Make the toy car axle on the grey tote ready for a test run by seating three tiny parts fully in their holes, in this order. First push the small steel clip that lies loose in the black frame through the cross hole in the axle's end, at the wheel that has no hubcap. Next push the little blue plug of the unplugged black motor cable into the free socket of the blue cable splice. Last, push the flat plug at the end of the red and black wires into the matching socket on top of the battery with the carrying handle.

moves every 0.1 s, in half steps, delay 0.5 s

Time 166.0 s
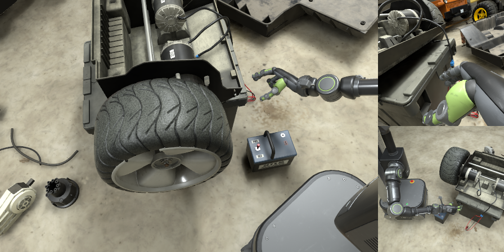C562 R543710393417553484481500598070t516507613i525593612m507594614r488546564l474544558e647651344

R490504498
R490506498
R490504498
R489504496
R487506497
R488504499
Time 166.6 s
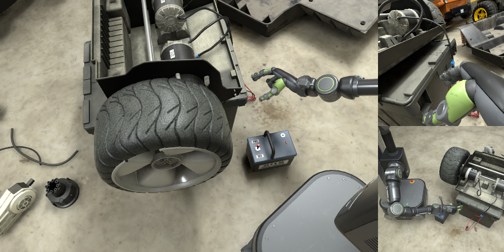C562 R542711393417553484481500598070t516507613i525593612m507594614r488546564l474544558e646652344

R489506496
R489504496
R489506496
R490506498
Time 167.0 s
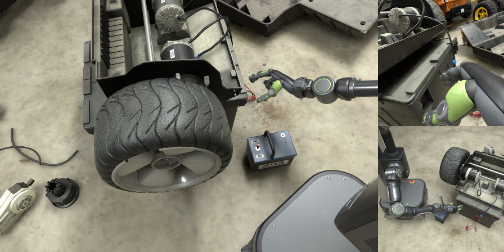C562 R540712392417553484481500598070t516507613i525593612m507594614r488546564l474544558e645652344

R490504498
R490504498
R489506496
R487506497
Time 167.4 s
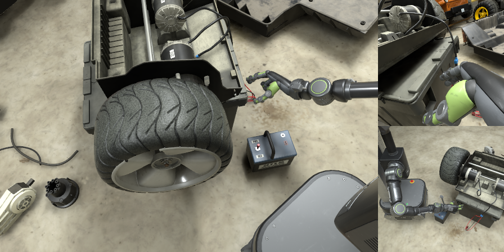C562 R538713392417553484481500598070t516507613i525593612m507594614r488546564l474544558e643654345

R488504499
R490504498
R489506496
R489504496
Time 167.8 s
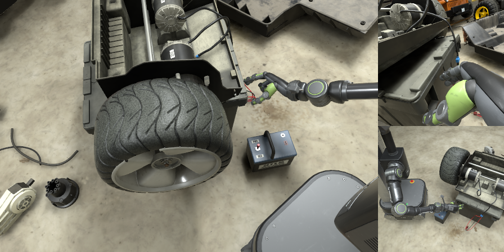C562 R536715391417553484481500598070t516507613i525593612m507594614r488546564l474544558e641656345

R490504498
R490506498
R489506496
R487506497t500501500
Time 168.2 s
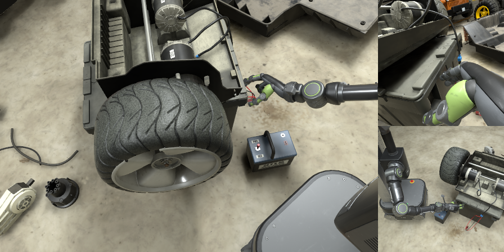C562 R534716391417553484481500598070t516507613i525593612m507594614r488546564l474544558e639657345

R488504499t500505500m500498500
R490504498t500512500i500497501m500495500r500500498l500500498
Rt501519499i500494501m500492500
Rt501515500i500495501m500495500r500500498l501500498
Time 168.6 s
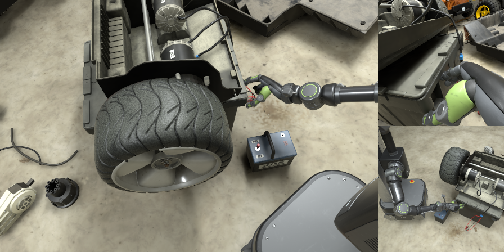C562 R532717391417553483481500598072t516505613i525593612m507594614r488546564l474544558e637658345

Rt501512500i500495501m500496500r500500498l501500498
Rt501507500i501499500m500499500r500500498
Rt501508500r500500498l500500498
Rt503524497i500493501m500493500r500500498l500500498
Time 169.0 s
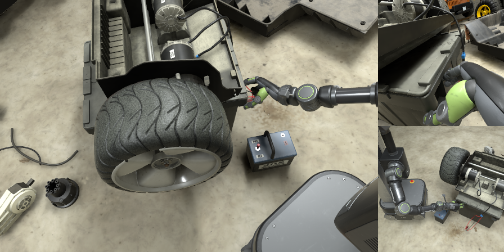C562 R530718390417553484481500598065t515509613i525591612m507589614r488546562l474544557e636659345

Rt505541489i500485501m500484498r500500498
Rt507548483i499481500m499480496r500500498l500500498
Rt508543478i499476497m499478493r500500498
Rt508543478i499475497m499477493r500500498
Rt509544477m499477492
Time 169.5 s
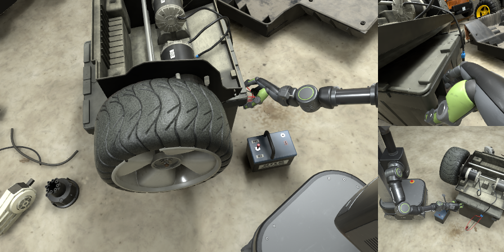C562 R530719390417553484481500598059t515511613i525586613m507586614r488546560l475544554e636659345

Rl500501499
Rm500478493r499501499
hold
R496494496
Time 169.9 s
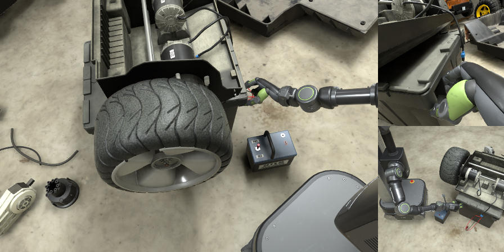C562 R531719390417553484481500598037t513525612i524578614m506578614r488546557l475544552e636659345

R495494485503502501500
R493494468503506501500
R490494449503508501500
R487494430503508501500
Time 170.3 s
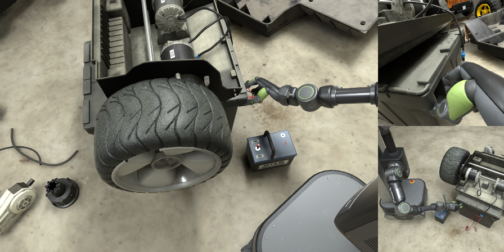C562 R531719390417553483480501598037t513523613i524577614m507576614r488547556l475545551e636659346

R483494417501506502500
R481494413501508502500
R480494416501508502500e499522480
R479494419501508502500
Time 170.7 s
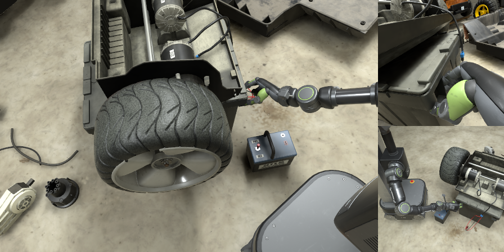C562 R531719389417553487484500599037t513527612i524581614m508579615r488547556l474545551e637658346

R477494420501506502500
R477494420501506502500
R476494421501506502500
R475494419501506502500
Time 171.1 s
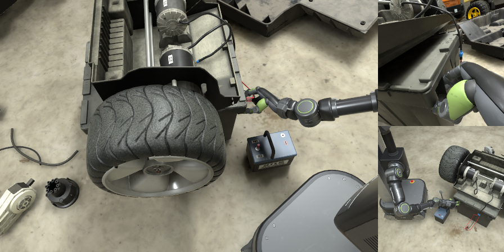C562 R529719378416554493492500600037t513528612i524583614m508581615r488547556l474545551e637660344

R473494420501506502500
R473494420501506502500e479540468
R471494421501508502500
R471494425501506502500
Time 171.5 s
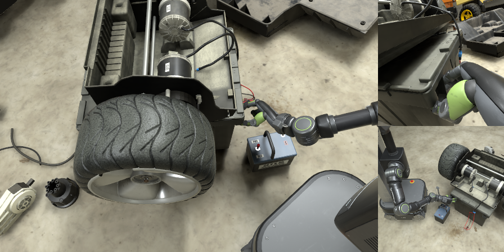C562 R527719368416554499499500600037t513528612i524583614m508581615r488547556l474545551e636664341

R474494435501504502500
R480494452
R486494467
R489494474
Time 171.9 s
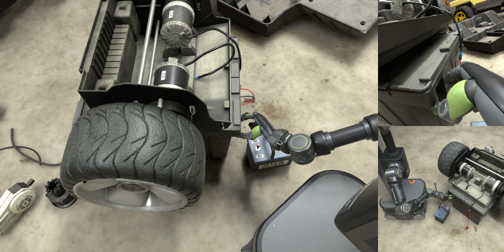C562 R524719357416554506507500600037t513528612i524583614m508581615r488547556l474545551e632671336

hold
hold
R500498500500500500500
hold
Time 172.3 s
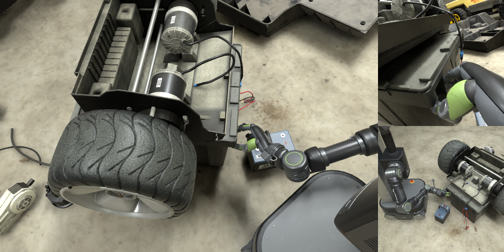C562 R521719349416554510512500599037t513528612i524583614m508581615r488547556l474545551e629674333

hold
hold
R500500500500500500500
hold
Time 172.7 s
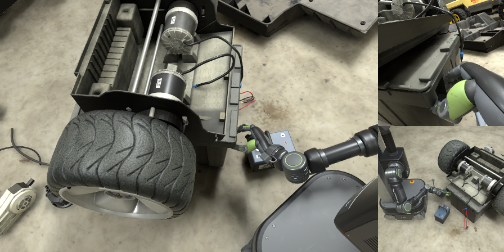C562 R521719349416554510512500599037t513528612i524583614m508581615r488547556l474545551e629674333

hold
hold
hold
R500500500500500500500
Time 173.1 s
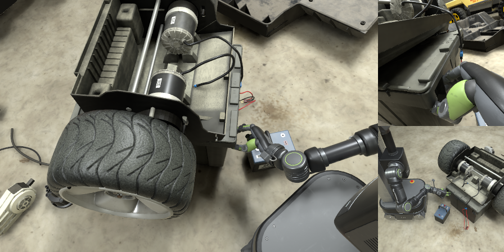C562 R521719349416554510512500599037t514527612i525580614m508579615r488547556l474545551e629674333

hold
hold
hold
Rt506531488i499485499m498485496
Rt501508498i500497500m500496499
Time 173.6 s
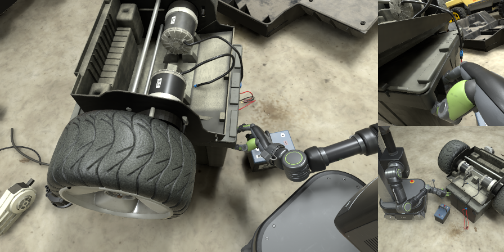C562 R521719350416554509512501599037t514526612i525579614m508578615r488547556l474545551e629674334

Rt500499500i500501500m500501500
Rt500499500i500502500m501502500
Rt500499500i500502500m500502500
Rt500499500i500502500m500502500
Rt501492500i500506499m500506500r500500501l500500501
Rt502486500i500511498m499510500r500499504l500499503
Rt503486500i500509499m499507500r500499503
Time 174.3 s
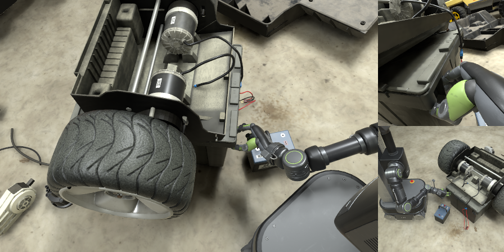C562 R521719350416554509512501599041t513523613i525580614m508579615r488547556l474545551e629674334

Rt504489500i500506499m499503500r500498503l500499505
Rt502497500i500501500r500499503
Rt500503501i500497501l500500503
hold
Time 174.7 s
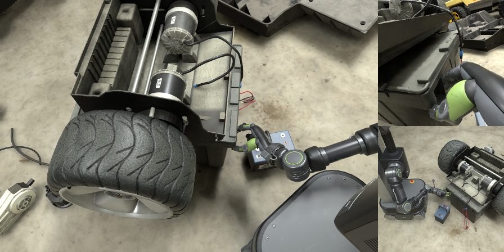C562 R521719350416554509512501599049t513519613i525584614m508584615r488547556l474545552e629674334

Rt500504500r500501502l500500501
Rr500501502
Rt500502500
Rt500502500
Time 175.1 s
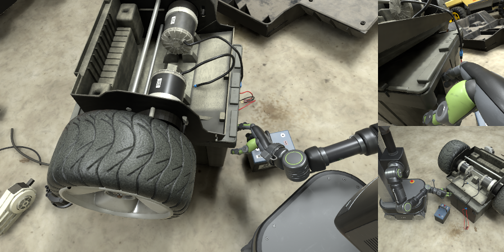C562 R521719350416554509512501599066t517507613i525590612m507589615r488545561l474544557e629674333

hold
hold
Rt500502500
R501500502503496501500
Rt500503500
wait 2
R512486489t501502500
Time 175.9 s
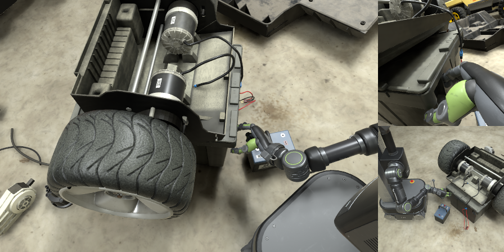C562 R521719350416554509512501599061t516511613i525588613m507589615r488546563l474544558e629674333

R526474480
R536468482
R538470492t501500500
R537474497t500499500
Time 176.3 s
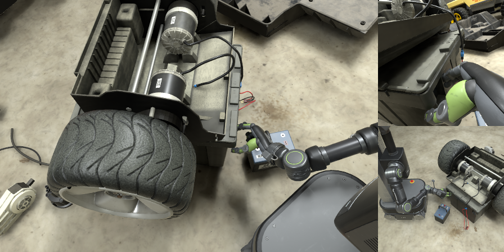C562 R521719350416553508510500599060t516512613i525588613m507589615r488546563l474544558e630673334

R530476498
R518486500
hold
R500500500
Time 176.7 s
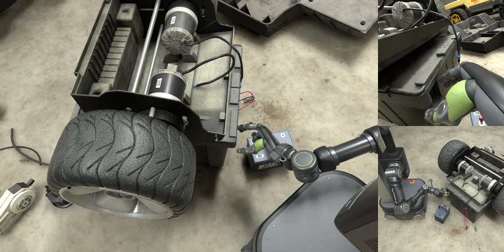C562 R528714347416553509510500599059t517513613i525588613m507589615r488546563l474544558e635670335

hold
hold
Rt500499500i500501500m499499500
Rt499496500i498504499m499487496
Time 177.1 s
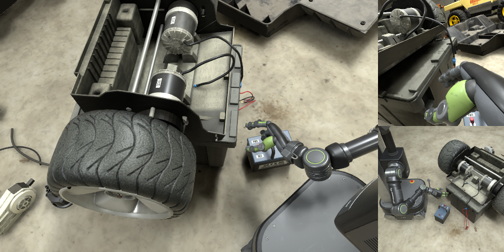C562 R532711347416553509510500599059t517513613i525588613m507589615r488546563l474544558e639666337

Rt499491501i495508498m498472485
Rt500488500i493510496m499467468
Rt501489500i495510497m500476463
Rt500493499i496506497m501490475
Rm501496489
Rt500499500i499502499m500499495
Rm500499496
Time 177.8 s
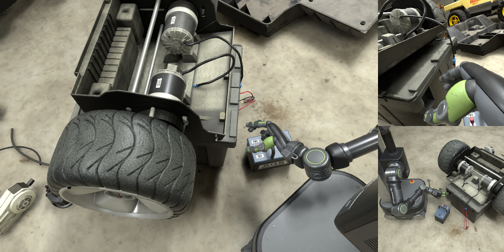C562 R532711347416553509510500599057t516507614i522592612m505568605r488546563l474544558e639666337

hold
R501492502501500497500t500504500i499493500
R504474512500500491500t500509499i501485494
R505450524499502485500t500511494i502483488e509478518
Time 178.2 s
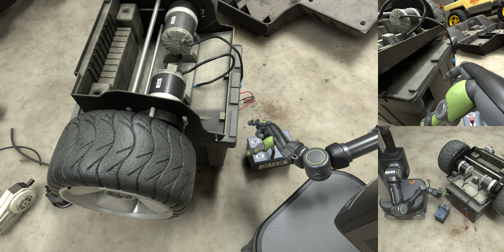C562 R532711347416553509510500599060t516498613i517599609m506550574r488546563l474544558e639666337

R506430535498502479500t501511491i502488489e508468525
R505418540497502472500t502512486i502491494e501466533
R499412543496502470500t502511488i501491498e485470537
R489412541495502469500t501510492i501495500e466480539
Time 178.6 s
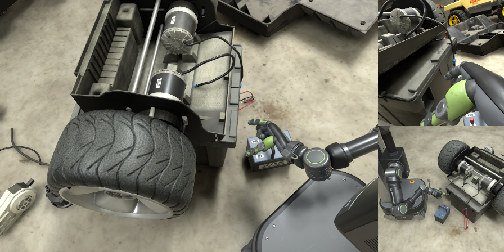C562 R532710347416554509510500599059t516499614i517599609m506550571r488546563l474544558e639666337

R476414541497502468500t500510497i500495500e444484544
R468420539498502470500t500511499i501495500e428488543
R469432531498500474500t501503499i501496499e427486537
R475448522496500479500t500496500i500499500e442482532
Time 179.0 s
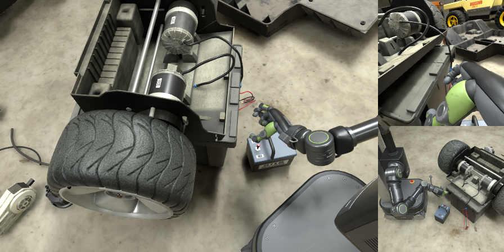C562 R534696355426567509512500599032t518516603i519578598m506550571r488546563l474544558e639659344

R486472512t500499500i500499500
Rt500502500
Rt500504500
Rt500504500
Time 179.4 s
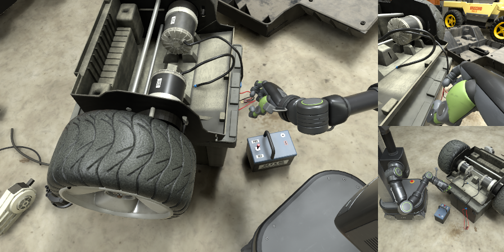C562 R529680363441581508513499599016t518528598i520571598m506550571r488546563l474544558e627656352

R500498500t501509496i501492497m500500499r500500499l500500499
R500498500496504502500t500502500i499500500m500501500r501500500l500500501
R501498502492512502500t500499501i500502501r500500501l500500501e493488508
R503498505485520505500t499497502m500500501r500500501l500500501
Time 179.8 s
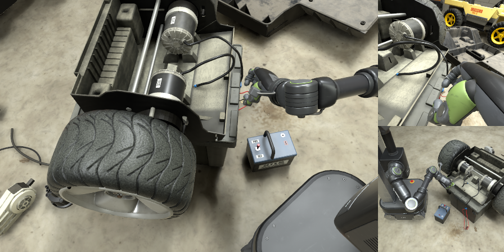C562 R527675365447585507513500599016t519528598i521570597m506550571r488546563l474544558e623654354

R505498506479526508500e490482512
R505498506476530510500l500500499e489478514
R506496508476532510500e489476514
R506496508476532510500e492480511
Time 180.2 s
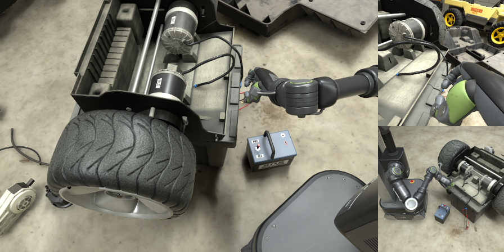C562 R527675365447584507515502599009t519533596i521567597m506550570r488546563l474544558e622654354

R505498506476530510500e494478510
R506498508476530510500e496474511
R506498508476530510500e498476510
R506496508476532510500e497480508
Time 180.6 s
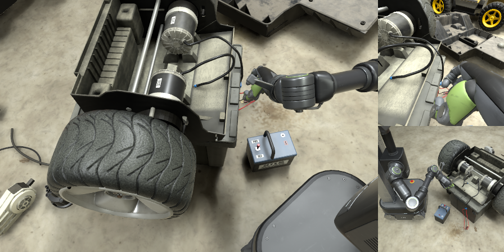C562 R528675366443582505532516593013t518531598i521570598m506550571r488546564l474544558e620650357

R504496507476532510500e496488504
R504496507476530510500e498484505
R505498506476530510500e500486504
R506498508476532510500e502488504
